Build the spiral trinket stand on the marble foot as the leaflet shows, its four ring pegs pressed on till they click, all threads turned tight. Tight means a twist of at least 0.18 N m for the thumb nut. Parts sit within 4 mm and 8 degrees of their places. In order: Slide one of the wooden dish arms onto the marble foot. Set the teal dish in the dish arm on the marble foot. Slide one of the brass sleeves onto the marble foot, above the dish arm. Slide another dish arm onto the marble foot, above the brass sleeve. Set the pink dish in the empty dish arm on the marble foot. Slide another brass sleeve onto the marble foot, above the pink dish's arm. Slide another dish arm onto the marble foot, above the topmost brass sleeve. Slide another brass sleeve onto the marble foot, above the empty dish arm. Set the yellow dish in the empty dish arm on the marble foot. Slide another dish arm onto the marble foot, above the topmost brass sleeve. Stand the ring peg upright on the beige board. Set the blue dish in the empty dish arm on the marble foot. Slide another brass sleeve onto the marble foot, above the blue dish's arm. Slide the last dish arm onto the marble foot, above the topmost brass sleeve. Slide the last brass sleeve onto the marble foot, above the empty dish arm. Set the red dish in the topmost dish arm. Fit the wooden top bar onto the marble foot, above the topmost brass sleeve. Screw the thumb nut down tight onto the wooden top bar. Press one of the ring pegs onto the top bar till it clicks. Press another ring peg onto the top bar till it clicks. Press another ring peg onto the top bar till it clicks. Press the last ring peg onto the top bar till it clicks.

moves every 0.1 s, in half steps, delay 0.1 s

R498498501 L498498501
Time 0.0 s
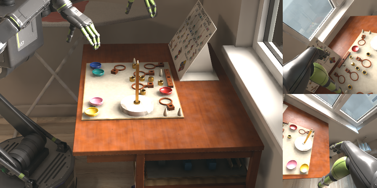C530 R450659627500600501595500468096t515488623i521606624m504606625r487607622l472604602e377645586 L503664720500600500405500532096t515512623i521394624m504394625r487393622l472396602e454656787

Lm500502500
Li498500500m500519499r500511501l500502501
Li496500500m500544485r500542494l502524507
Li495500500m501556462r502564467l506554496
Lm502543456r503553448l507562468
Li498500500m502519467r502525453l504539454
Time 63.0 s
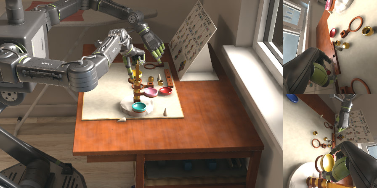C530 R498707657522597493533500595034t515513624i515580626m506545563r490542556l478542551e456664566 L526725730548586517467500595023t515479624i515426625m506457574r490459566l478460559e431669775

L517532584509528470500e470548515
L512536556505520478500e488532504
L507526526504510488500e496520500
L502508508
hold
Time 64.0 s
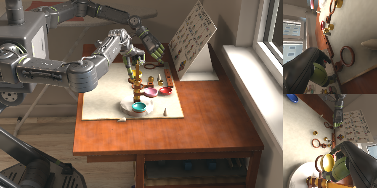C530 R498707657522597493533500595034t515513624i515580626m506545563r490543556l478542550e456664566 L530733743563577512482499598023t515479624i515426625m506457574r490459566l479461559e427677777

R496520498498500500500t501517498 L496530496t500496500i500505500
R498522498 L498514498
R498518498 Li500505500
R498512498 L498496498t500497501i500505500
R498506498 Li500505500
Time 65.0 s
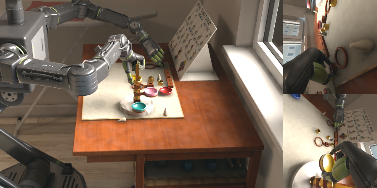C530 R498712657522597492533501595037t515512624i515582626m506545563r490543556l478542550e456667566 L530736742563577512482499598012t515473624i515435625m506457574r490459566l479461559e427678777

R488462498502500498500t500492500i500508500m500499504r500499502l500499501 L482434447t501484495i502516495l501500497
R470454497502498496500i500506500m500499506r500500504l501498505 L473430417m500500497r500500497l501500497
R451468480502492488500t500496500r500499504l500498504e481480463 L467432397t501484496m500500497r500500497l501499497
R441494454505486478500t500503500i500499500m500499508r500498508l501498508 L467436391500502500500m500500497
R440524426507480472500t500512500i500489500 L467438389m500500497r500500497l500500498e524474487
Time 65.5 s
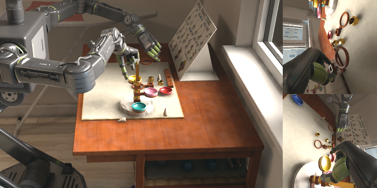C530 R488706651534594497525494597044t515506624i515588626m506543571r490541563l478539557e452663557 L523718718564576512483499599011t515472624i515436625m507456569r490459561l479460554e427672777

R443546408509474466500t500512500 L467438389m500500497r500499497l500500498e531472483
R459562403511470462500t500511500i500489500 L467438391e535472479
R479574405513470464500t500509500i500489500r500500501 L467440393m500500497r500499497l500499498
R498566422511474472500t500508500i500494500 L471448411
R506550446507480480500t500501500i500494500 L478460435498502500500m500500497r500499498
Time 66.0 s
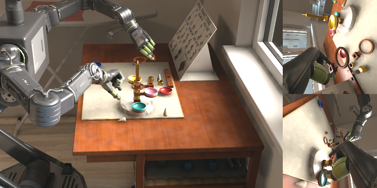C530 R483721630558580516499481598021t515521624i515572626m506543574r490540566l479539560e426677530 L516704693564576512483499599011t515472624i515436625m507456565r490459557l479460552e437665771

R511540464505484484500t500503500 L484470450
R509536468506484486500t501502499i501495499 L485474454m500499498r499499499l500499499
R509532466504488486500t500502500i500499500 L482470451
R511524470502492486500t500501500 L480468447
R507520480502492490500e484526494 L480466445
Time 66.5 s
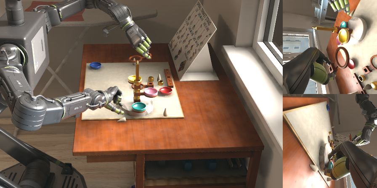C530 R486730621565571526485478596018t515524624i515569626m506543574r490540566l479539560e420676526 L511696679564576511484500599011t515472624i515436625m507455563r490458556l478458551e444661765

R506516484504492492500e478544495 L482468445
R504512488504494494500e478542495 L480460433
L471450413
R500498498 L467442399500502500500
L467444399e541448417
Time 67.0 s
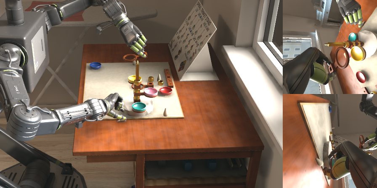C530 R487733619567568531480476595018t515524624i515570626m506543574r490540566l479539560e416683525 L505683656564576510485500599011t515472624i515436625m507455563r490458556l478458551e455653750

R498498500 L471458411
L476482431
L485498456
hold
L498500500
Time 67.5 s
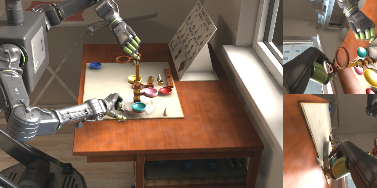C530 R487733618567568531480476595018t515524624i515570626m506543574r490540566l479539560e416683525 L501680642564576510485500599011t515472624i515436625m507455563r490458556l478458551e461646736

hold
hold
hold
R498510502
R498522502498498498500
R496528502
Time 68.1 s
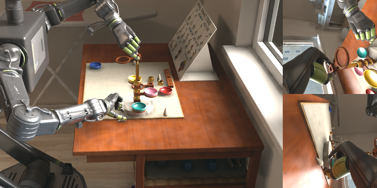C530 R487734619567568531480477595018t515524624i515570626m506543574r490540566l479539560e416684526 L501680642564576510485500599011t515472624i515436625m507455563r490458556l478458551e461647736

R496524502500498500500t500505500i500494500
R498514502
R498504502t500505500i500493500
R498500502t501504500i501493500
Rt501504500i501493500
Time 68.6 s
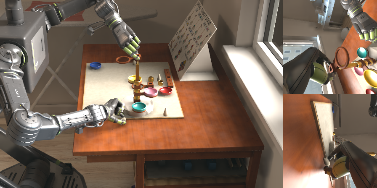C530 R487739619567567531479477595010t514529624i515564626m506543574r490540566l479539560e415688526 L501680642564576510485500599011t515472624i515436625m507455563r490458556l478458551e461647736

Rt501504500i501493500
Rt500504500i501492499
Rt500501500i501494499
R500496500t500505498i501491497m500500499r500500499l500500499
R496472502498506510500t501510497i502487495m500500497r500500497l501500497
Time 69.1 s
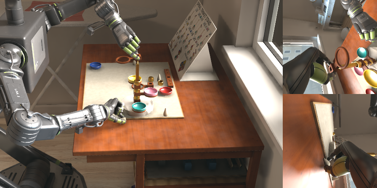C530 R487739619567567532479477595005t515531625i516560627m506543574r490540566l479539560e415688526 L501680642564576510485500599011t515472624i515436625m507455563r490458556l478458551e461647736

R494450506499514520500e522428497
R492452508499518526500i501492497m500500497r500500497e528416503
R490470510499520530500t501507498i501496499m500500497r500500497l501500497e528434509
R490480510499522532500m500500497e518462511
R490482510499522534500m500500497r500500497l500501498e516486507
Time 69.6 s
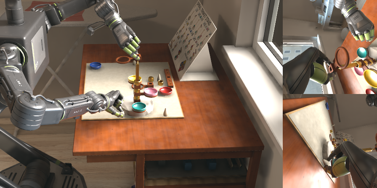C530 R485731620555580522497476597005t515531624i516558626m506544570r490540562l480539556e421671527 L501680642564576510485500599011t515472624i515436625m507455563r490458556l478458551e461647736

R490478510501528542500r500501498
R486474514504538558500t501505499
R483474517510544568500l500501499
R481480517514544570500
R478486515520540567500
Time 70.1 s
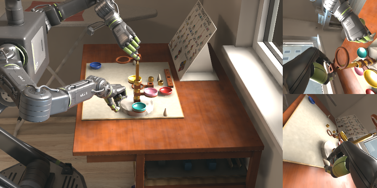C530 R480726623516598515538480590005t515531624i516558626m506544567r490541560l479540554e427668530 L501680642564576510485500599011t515472624i515436625m507455563r490458556l478458551e461647736

R476492513524538565500 Lt500485496i503516495r500499500
R474504511530538563500e494514496
R474512509536536561500e490526494
R476518507540534557500
R476524505544532553500
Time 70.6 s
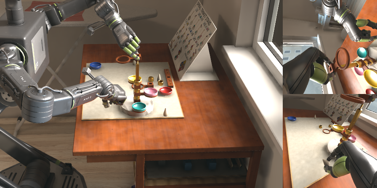C530 R472726626468584543574493567005t515531624i516558626m506544567r490541559l479540554e425673529 L501680642564576510485500599011t514472624i516436625m507455563r490457556l478458551e461646736

R478530505539528541500
R482538503531520527500t501507498i500494498
R490530502518512515500
R496514502
Lt503485496
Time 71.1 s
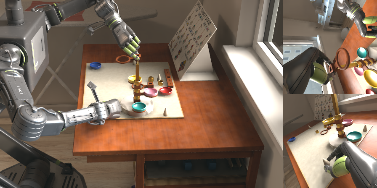C530 R468733628458558570586500551004t515532624i516559626m506544567r490541559l479540554e419685527 L501680642564576510485500599011t514472624i516436625m507455563r490457556l478458551e461647737

Rt502505499
hold
hold
hold
R498498504
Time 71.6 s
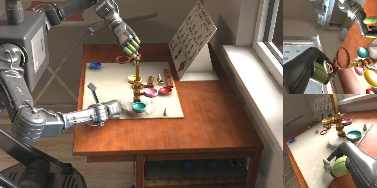C530 R468733628458558570586500551005t516531624i516558626m506544567r490541559l479540554e419685527 L501680642564576510485500599011t515472624i516436625m507455563r490457556l478458551e461646736

Rt500506498
hold
hold
R498506502
R498514502
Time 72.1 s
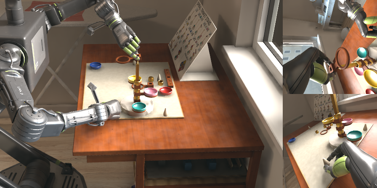C530 R468733628458558570586500551005t516531624i516558626m506544567r490541559l479540554e419685528 L501680642564576510485500599011t515472624i516436625m507455563r490457556l478458551e461646736

R498516502
R498514500
R498510500
R498506502t500505499i501496499
R500500502t500502500i500499500
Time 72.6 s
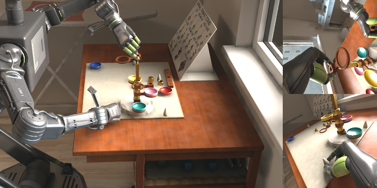C530 R468737628458558570586500551005t516531624i516558626m506544567r490541559l479540554e419688528 L501680642564576510485500599011t515472624i516436625m507455563r490457556l478458551e461646736

R500496502t500499500i500501500
R498494502t500497500i499503500
R498492500t500495500i499505500
R506482490t499490500i499513499m500500502r500500502l500500502
R513468478t500494500i500510499l500500503
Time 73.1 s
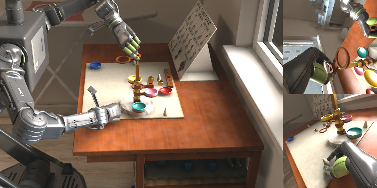C530 R468736628458558570586500551011t516527624i515562626m506544567r490541559l479540554e419687528 L501680642564576510485500599011t515472624i516436625m507455563r490457556l478458551e461646736

R517456469t500498500m500500502
R519450467t500501500i500501500m500500502r500500502l500500503
R519448467m500500505e490474490 Lt503485496
R517452469m500500502r499500502e492476492
R509470482m500500502r499500502e496488496
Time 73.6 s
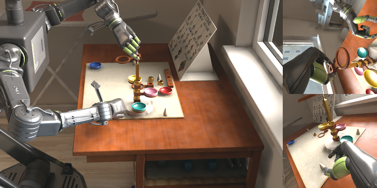C530 R473725620459558570586500551019t515523624i515571625m507543572r490541563l478540558e416681525 L501680642564576510485500599011t515472624i516436625m507455563r490457556l478458551e461646736

R502488496m500500502l500499501e500498500
Rr500500502e500502500
hold
Rr500499501l501499501
Rr500499501 L500504502498500506500
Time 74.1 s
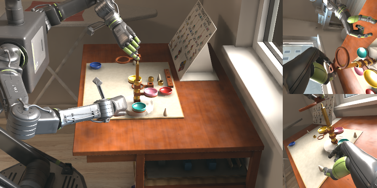C530 R474722618458558570586500551019t515523624i515571625m507543574r490541565l478539559e416681525 L501680642564576510485500599011t516472624i516436625m507455563r490457556l478458551e461647736

L502516502498502510500
L502526502498502508500
L500530502
L498528504500500502500
L498524502498500506500
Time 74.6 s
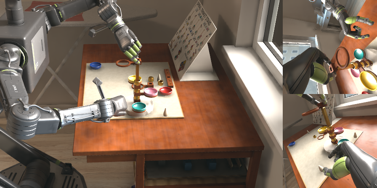C530 R474722618458558570586500551019t515523624i515571625m507543574r490540566l479539560e416681525 L501686642560580508486500599011t515472624i516437625m507455563r490457556l478458551e462650737

L502522502497500526500
L506506504493500542500
L508500504492500552500
L508502504492500558500
L510502502492500558500
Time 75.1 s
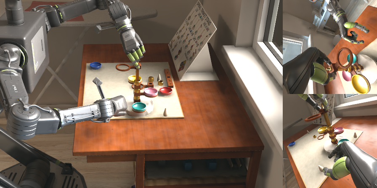C530 R474722618458558570586500551019t515523624i515571625m507543574r490540566l479539560e416681525 L502690643531595505486500599011t516472624i516437625m507455563r490457556l478458551e464655735

L508504502492500558500
L508508504492500558500e517528463
L508512504492500558500e515528462
L508518504492500558500
L508526502492500554500
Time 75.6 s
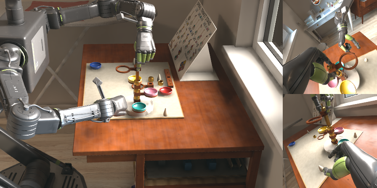C530 R474722618458558570586500551019t515523624i515571625m507543574r490540566l479539560e416681525 L503693643476597497486500599011t517472624i516437625m507455563r490457556l478458551e468663725

L504532502495500536500
L500538502497500518500
L498538502498500508500t500484495i502515495
L498534502
L498520502
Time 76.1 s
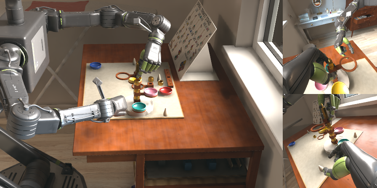C530 R474722618458558570586500551019t515523624i515571625m507543574r490540566l479539560e416681525 L503702643453588493486500599011t516472624i516437625m507455563r490457556l478458551e470671720

L498510502t500488497i501511497
Lt500496499i500504499
L500494504t500501500i500499500
L512470510t500503500i500497500
L529450519500500496500t500505500i501495500
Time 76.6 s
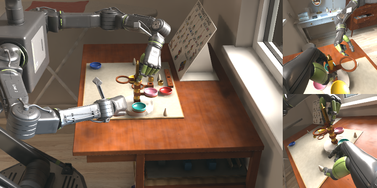C530 R474722618458558570586500551019t515523624i515571625m507543574r490540566l479539560e416681525 L503704643453588494486500599013t516473624i515435625m507455563r490457556l478458551e470671719

L547460547502502492500t499507500i500493500m500501505r500502503l500501504
L560484574502504490500t499504500m500502507r500501503l500501503e501474484
L549504601502506486500m500502508r500502506l501502506e499486518
L526516613501508482500m499500506r500501504l500500503e490502558
L485526609502508484500m499499505l500500503e477514599
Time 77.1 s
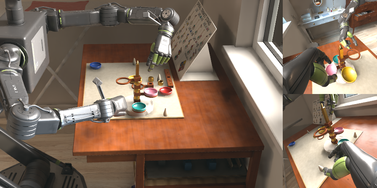C530 R474722618458558570586500551019t515523624i515571625m507543574r490540566l479539560e416681525 L516699660462592496489500599022t515479624i515427626m507458570r490459561l478460555e469667723

L451530596504508486500r500500502l500500502
L425528584502506486500r500500502
L408530577500506486500r500500502
L400532577500506486500r500500502l501500501
L400532579502506488500r500500502e415514603
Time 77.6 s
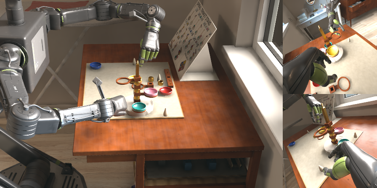C530 R474722618458558570586500551019t515523624i515571625m507543574r490540566l479539560e415681525 L500707685475597499496500600023t515479624i515427626m506457574r490459564l478460558e453673756

L404534581502506488500l501500501e407506593
L407534583500506488500t500502500i500498500
L409534587500506488500t500514500i500486500l500501501
L413532589500506490500t500516500i500484500
L415534591500506490500
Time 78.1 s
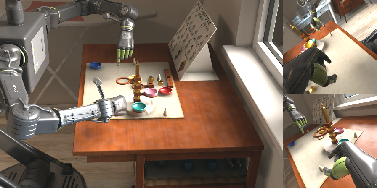C530 R474722618458558570586500551019t515523624i515571625m507543574r490540566l479539560e416681525 L475717707487599501501499600033t515486625i515419626m506456574r490459566l479461559e424674778

L417534593500506488500
L419534593500506488500
L423536588500506488500
L438538570500504492500
L459536545500502496500
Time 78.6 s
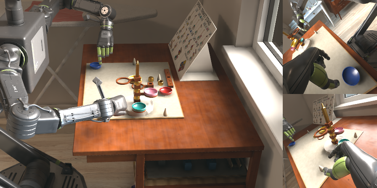C530 R474722619458558570586500551019t515523624i515571625m507543574r490540566l479539560e416681525 L454727731499600501506499600047t515495624i515411626m506456574r490459566l478461560e392668786

L481526523500502498500
L494510508
hold
hold
hold
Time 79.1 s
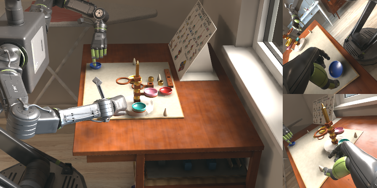C530 R474722618458558570586500551019t515523624i515571625m507543574r490540566l479539560e416681525 L451731736500600501507499600047t515495624i515411626m506456574r490459566l478461560e389667785

hold
L502498498
L502498496
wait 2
L494520498
L490536498t500494500i500504500
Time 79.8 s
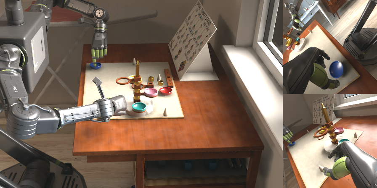C530 R474722618458558570586500551019t515523624i515571625m507543574r490540566l479539560e416681525 L450733735500600501507499600047t515495624i515411626m506456574r490459566l478461560e389667785

L492528500
L496510500i500504500
L498502500t500496500i500504500
Lt500496500i500504500
Li500504500
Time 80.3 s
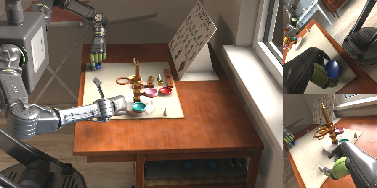C530 R474722618458558570586500551019t515523624i515571625m507543574r490540566l479539560e416681525 L449737735500600501507499600038t515489624i515416626m506456574r490459566l478461560e389667785

Lt500497500i500505500
Lt500499500i500502500
L502494496t500495500i500506500m500500499r500500499l501500499
L505470484t500490499i500509499m501500497r500500497l501500497
L513446464t501489499i501511499
L526436431t501487499i501512499m500500497r500500497
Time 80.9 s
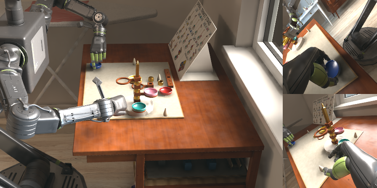C530 R474722619458558570586500551019t515523624i515571625m507543574r490540566l479539560e416681525 L450733733500600501507499600034t515487624i515419626m506456572r490459564l479461558e390668785

L539436403m500500497r500500497l501499497
L545440389m500500497
L544444387m500500497r500500497e614518482
L542446387m500500497r500499497l500500498e619510468
L544446387e623502456
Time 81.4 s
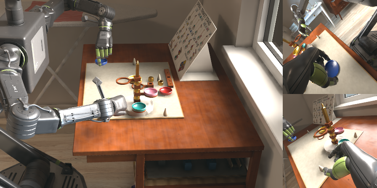C530 R474722618458558570586500551019t515523624i515571625m507543574r490540566l479539560e416681525 L461717707500600501507499600034t515486625i515419626m506456568r490459560l479460555e417673781

L544450385m500500497r500499497l500500498
L544452385
L542454385
L542456383m500499498r500499499l500499499
L544460383e591474403
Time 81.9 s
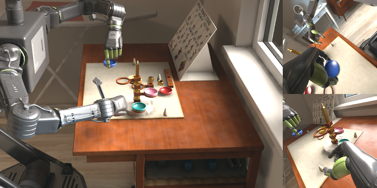C530 R474722618458558570586500551019t515523624i515571625m507543574r490540566l479539560e416681525 L474705676500600501507499600034t515486625i515419626m506456564r490459557l479460552e448671762

L544464383
L544470383
L543478389r499499499l500499499
L531494415
L520508447
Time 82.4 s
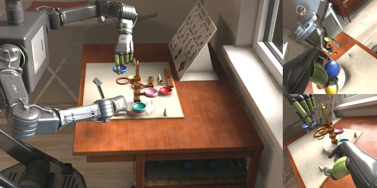C530 R474722618458558570586500551019t515523624i515571625m507543574r490540566l479539560e416681525 L486697645499600501507499600034t515486625i515419626m506455563r490457556l478459551e465666735

L509510478
hold
hold
hold
hold
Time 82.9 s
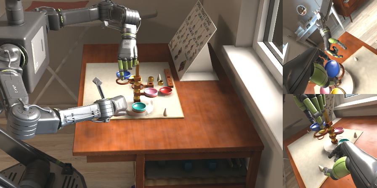C530 R474722618458558570586500551019t515523624i515571625m507543574r490540566l479539560e416681525 L488699640500600501507499600034t515486625i515419626m506455563r490457556l478458551e466667732

hold
L498498504
hold
L496498504
hold
hold
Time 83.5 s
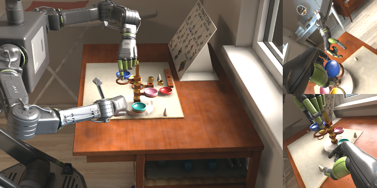C530 R474722618458558570586500551019t515523624i515571625m507543574r490540566l479539560e416681525 L488699640500600500507500600034t515486625i515419626m506455563r490457556l478458551e466667732

hold
L500506502
L500516504e498506506
L498522504e498508506
L498520502e498512506
L498516502e500512502
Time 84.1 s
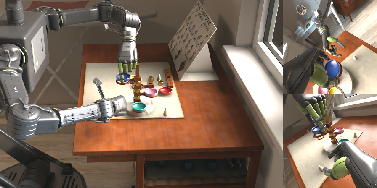C530 R474722618458558570586500551019t515523624i515571625m507543574r490540566l479539560e416681525 L488704641500600500507500600034t515486625i515419626m506455563r490457556l478458551e466669733

L498508502e498504504
L498504502
L498502502t500491499i500509499
Lt500497500i500503500
L500498502t500501500i500499500
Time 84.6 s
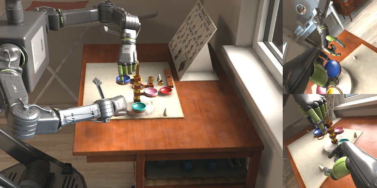C530 R474722618458558570586500551019t515523624i515571625m507543574r490540566l479539560e416681525 L488705640500600500507500600035t515487625i515419625m506455563r490457556l478458551e466669733

L500488502t500503500i500497500
L498476502t500505500i500495500
L492458508498496502500t500508500i500492500m500501505r500502504l500502504
L489450522498488504500t500506500i500495500m500502507r500501504l500501503
L500468558500470512500m500501509r500502507l501502506
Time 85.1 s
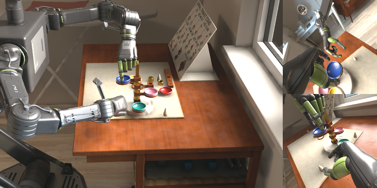C530 R474722618458558570586500551019t515523624i515571625m507543574r490540566l479539560e416681525 L487697642499600500503500600046t515494625i515411626m506456567r490459559l478460553e465666735

L513500592499452518500t500494500i500505500m500500507r500501507l501501506e462498579
L522530615495438522500t500489500i500511500e443516604
L524548625493434524500t500489500i500511500e429528608
L522560625491434524500t500490500i500511500e421530600
L522566621489434522500t500499500i500502500
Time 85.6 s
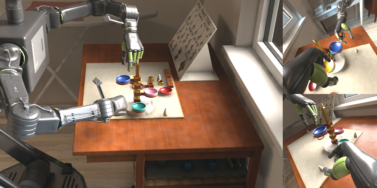C530 R474722618458558570586500551019t515523624i515571625m507543574r490540566l479539560e416681525 L492708674480597487445500584027t515483625i515424626m506457574r490459566l478461559e449670760

L520568619487434518500t500494499i501507499m500500498r500500499l500500499
L518572620485434516500t500498500i500502500m500500501r500500501l501500500
L516572618482436515500t500499500i500503500m500500501
L513570608482442513500t500495499i500507499m500500499r500500499l501500499
L510562580486456508500t500499500i499500500m500500501r501500500l500500501
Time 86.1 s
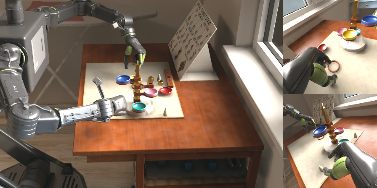C530 R474722618458558570586500551019t515523624i515571625m507543574r490540566l479539560e416681525 L496725701481591462410500544023t515480624i515428625m506457574r490460566l479461559e425676778

L505552548492472504500i500499500
L503530520496488500500m500500501r500500501l500500501
L500508504
hold
hold
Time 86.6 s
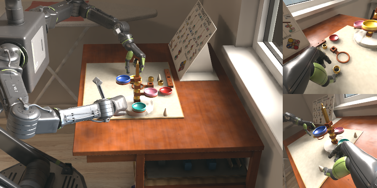C530 R474722618458558570586500551019t515523624i515571625m507543574r490540566l479539560e416681525 L497732708485589456405500533023t515479624i515427625m506457574r490460566l479461560e420678780

hold
hold
L498498498
L498496496
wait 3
L496508490
